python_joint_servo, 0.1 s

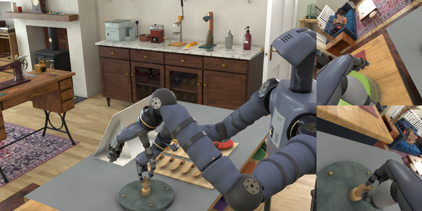R joints 35 28 -36 97 34 -70 14, 602 -146 96, 6 2 -100, 92 39 6, 5, tips 15 33 125, 15 61 126, 7 45 63, -10 43 56, -22 42 50. L joints 80 41 -46 91 68 -93 19, 610 225 391, 0 0 -100, -94 34 0, 96, tips 15 12 123, 21 -106 124, 4 -106 125, -13 -107 122, -28 -104 102. Torso joints 778. Base. Camera 511 1236 930, 2 -94 -35, -100 -1 -3
right.servo_j([0.617, 0.496, -0.623, 1.690, 0.594, -1.219, 0.236])
right.gripper.move(0.005)
right.move_thumb(0.015, 0.033, 0.125)
right.move_index(0.015, 0.061, 0.126)
right.move_middle(0.007, 0.045, 0.063)
right.move_ring(-0.010, 0.043, 0.056)
right.move_little(-0.022, 0.042, 0.050)
left.servo_j([1.402, 0.723, -0.797, 1.590, 1.181, -1.623, 0.328])
left.gripper.move(0.096)
left.move_thumb(0.015, 0.012, 0.123)
left.move_index(0.021, -0.106, 0.124)
left.move_middle(0.004, -0.106, 0.125)
left.move_ring(-0.013, -0.107, 0.122)
left.move_little(-0.028, -0.104, 0.102)
torso.move(0.778)
base.move(0.000, 0.000, 0.000)

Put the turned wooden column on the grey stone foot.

right.servo_j([0.618, 0.496, -0.622, 1.690, 0.595, -1.220, 0.237])
right.gripper.move(0.008)
right.move_thumb(0.016, 0.032, 0.125)
right.move_index(0.015, 0.062, 0.126)
right.move_middle(0.007, 0.043, 0.069)
right.move_ring(-0.010, 0.039, 0.060)
right.move_little(-0.021, 0.040, 0.055)
